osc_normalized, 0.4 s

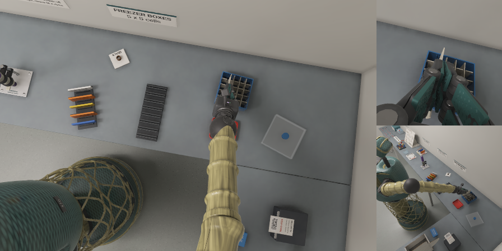R 905 1 929, 56 48 -67, 64 -77 -1, 1. Camera 625 -121 1907, 8 10 -99, 82 -57 1

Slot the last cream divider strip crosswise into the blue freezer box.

[0.060, 0.073, -0.075, -0.006, -0.010, 0.015, 1.00]
